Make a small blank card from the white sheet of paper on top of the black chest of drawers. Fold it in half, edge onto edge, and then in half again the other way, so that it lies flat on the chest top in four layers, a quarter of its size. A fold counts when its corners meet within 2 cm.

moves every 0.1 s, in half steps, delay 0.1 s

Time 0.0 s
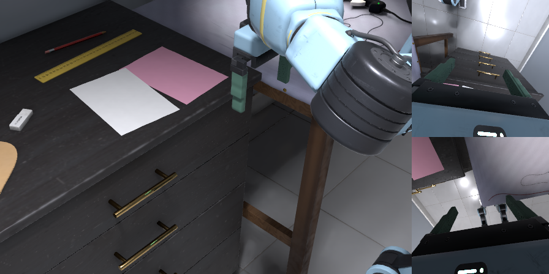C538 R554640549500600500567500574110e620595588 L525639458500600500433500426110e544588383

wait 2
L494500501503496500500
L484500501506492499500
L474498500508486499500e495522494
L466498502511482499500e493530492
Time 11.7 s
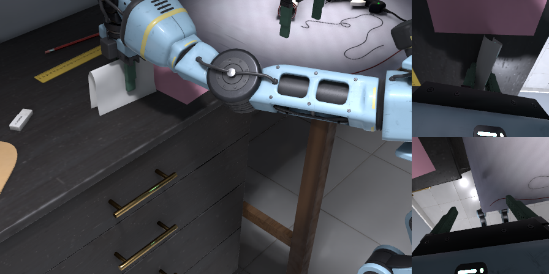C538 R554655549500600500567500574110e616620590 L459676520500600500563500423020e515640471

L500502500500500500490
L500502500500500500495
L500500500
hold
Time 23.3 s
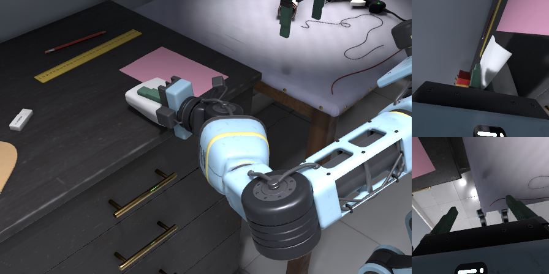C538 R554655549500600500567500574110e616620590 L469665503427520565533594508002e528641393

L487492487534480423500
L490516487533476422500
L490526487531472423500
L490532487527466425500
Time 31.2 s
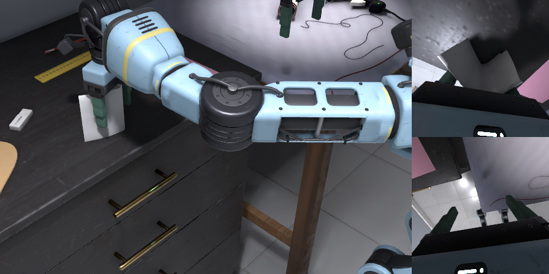C538 R554655549500600500567500574110e616620590 L456675491500600499546501589059e511633438

L501508498500504500490
L500506500500500500490
L500506500500500500490
L500506500500500500490
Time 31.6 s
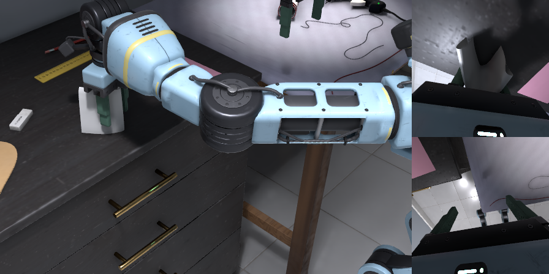C538 R554655549500600500567500574110e616620590 L456677491500600499547501588043e511634438

L500504500500500500490
L500502500500500500490
L500500500500500500490
L500500500500500500490
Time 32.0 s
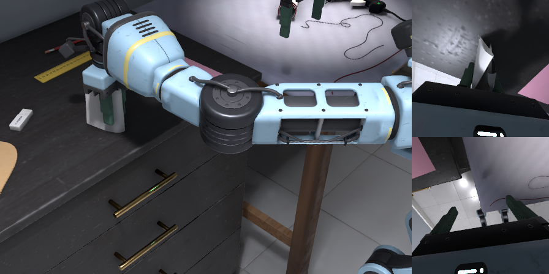C538 R554655549500600500567500574110e616620590 L456677491500600499547501588023e511634438

L500500500500500500490
L500502500500500500491
L500502500500500500493
L500500500500500500495
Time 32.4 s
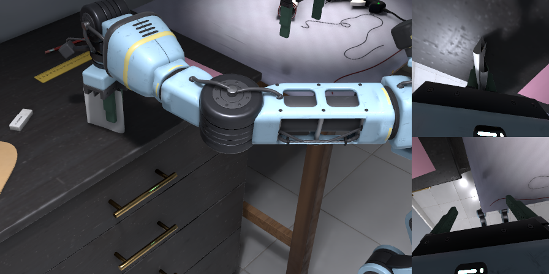C538 R554655549500600500567500574110e616620590 L456677491500600499547501588005e511634438

hold
hold
hold
L500500500500500500490
hold
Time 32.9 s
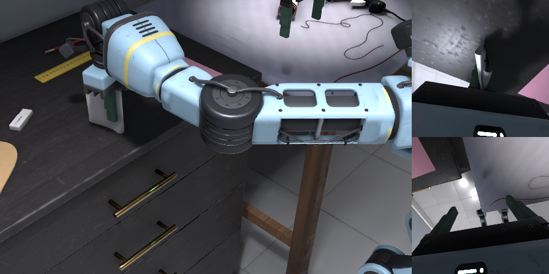C538 R554655549500600500567500574110e616620590 L456677491500600499547501588003e511634438

hold
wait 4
L501500498501500498516
L503500500501502498534
hold
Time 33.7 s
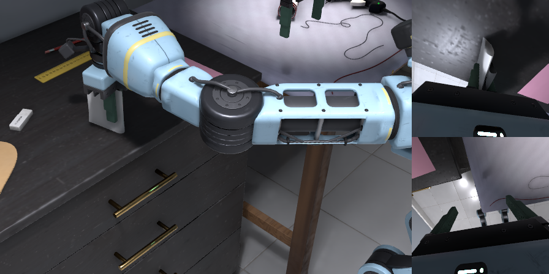C538 R554655549500600500567500574110e616620590 L457677491500600500548500588029e511634437

hold
L500498500
L500498500500500500518
hold
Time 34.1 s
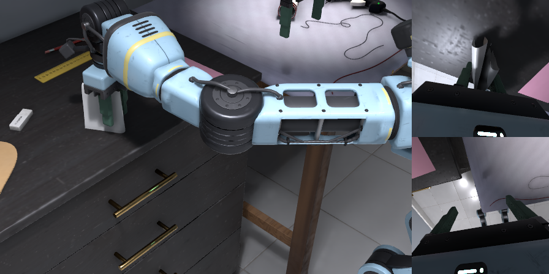C538 R554655549500600500567500574110e616620590 L457677491500600500548500588055e511634437

hold
hold
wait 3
L494482501500500500496
L490466503500498500484
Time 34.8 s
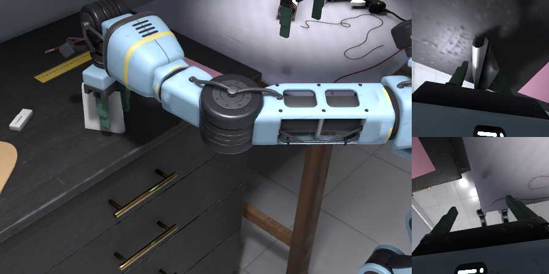C538 R554655549500600500567500574110e616620590 L456676491500600500548500588050e511633438

L488452503502492501500
L490448503500486500482
L494454501500490500500
L497466500
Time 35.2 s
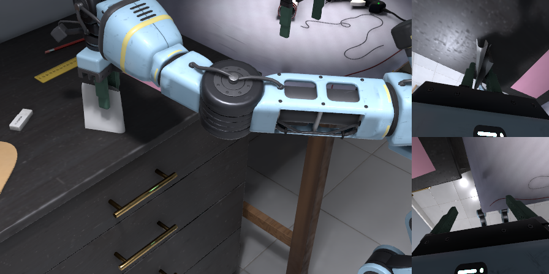C538 R554655549500600500567500574110e616620590 L454665492500600500541500591020e511629442

L498480499
hold
hold
L500502500500500500480
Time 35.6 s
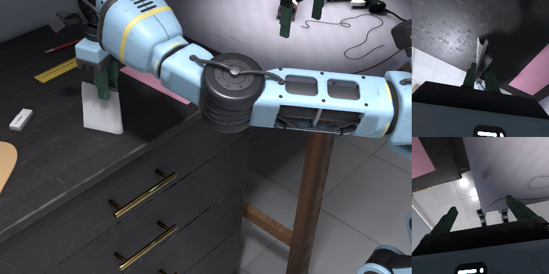C538 R554655549500600500567500574110e616620590 L454663492500600500541500591020e511627443

hold
L500502500
hold
hold
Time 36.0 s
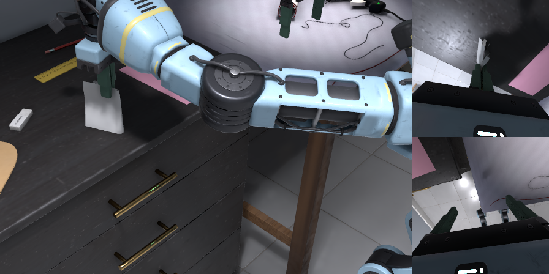C538 R554655549500600500567500574110e616620590 L454663492500600500541500591002e511628443

hold
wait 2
L505496516500492500500
L512494534499482502500e500488520
L519494555499472502500
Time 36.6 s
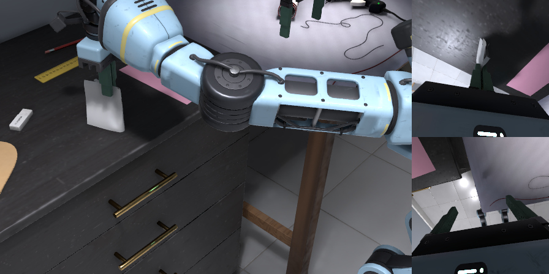C538 R554655549500600500567500574110e616620590 L455663495500600500536500593002e511627445

L524496561503468500500
L519504547521472496500
L511512519543480490500
L501518488565488487500
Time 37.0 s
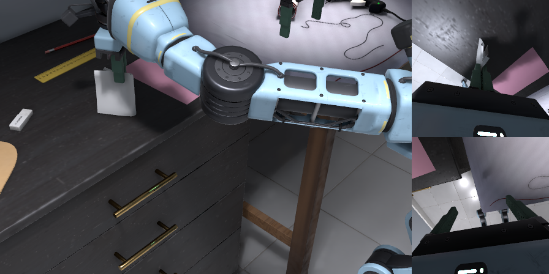C538 R554655549500600500567500574110e616620590 L459664504503598521515479597002e511629443

L498522470578496487500
L494528465584500486500
L494534468585500487500
L495536474579500490500e533552414
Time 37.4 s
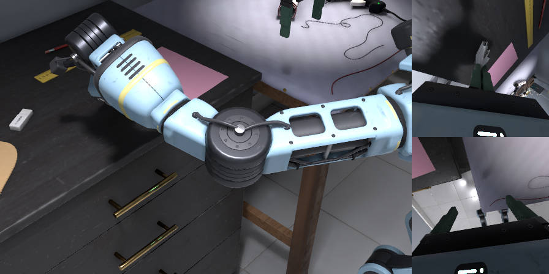C538 R554655549500600500567500574110e616620590 L459669499511574567510432573002e515643418

L495532481566500493500
L494518488541498496500
L496508495
hold
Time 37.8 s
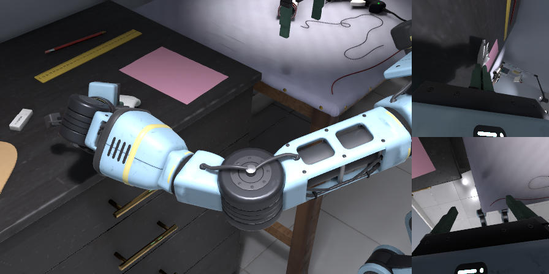C538 R554655549500600500567500574110e616620590 L458674496512548587507412548002e519649411

hold
L502498497486502502532
L502496491469502504540
L501492486450502507540
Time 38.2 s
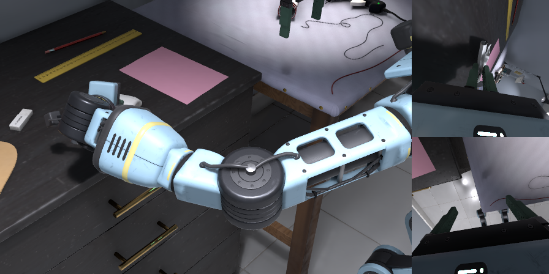C538 R554655549501600500567500574110e616620590 L458673495512557581509418557026e518647412

L500492480434500510540
L497488478425500513540
L495482476420500512540
L496472482426500511540
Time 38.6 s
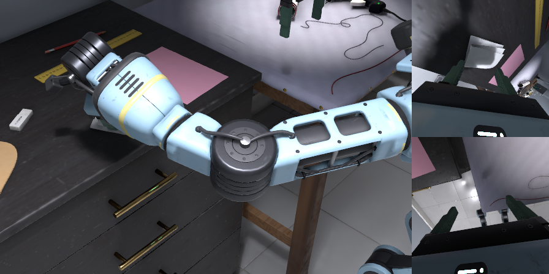C538 R554655549501600500567500574110e616620590 L458671490506591541514458590084e514638422

L497466488434500510527e482452579
L500468497447500507500e490458573
L502476504461500505500e493466558
L502488504478500503500e498482532
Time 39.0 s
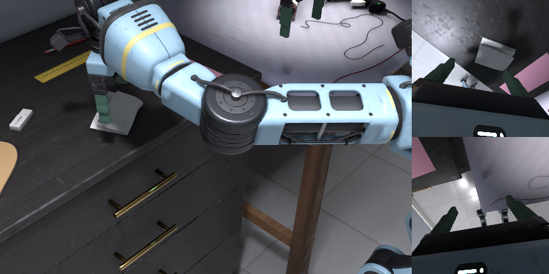C538 R554655549500600500567500574110e616620590 L457664489500600503515497599110e511629436

Le500494510
hold
hold
L498504509500476500474
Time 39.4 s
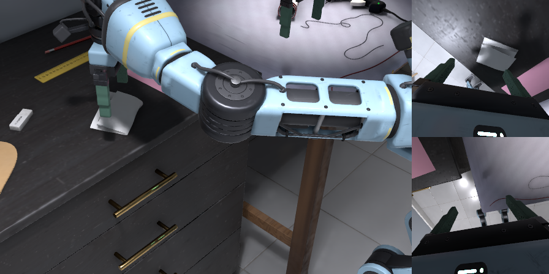C538 R554655549500600500567500574110e616621590 L457663489500600499515501599110e511629438

L496510515500450500464
L495516524500428500500
L492518527502412501476
L492520530502404501500
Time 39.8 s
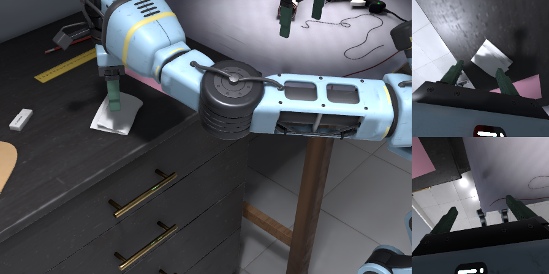C538 R554655549500600500567500574110e616621590 L456666494500600500466500594064e510630442

L494522528500404500490
L494528528500404500500
L492532527500406500494e501510531
L493532522500420500500e502504524
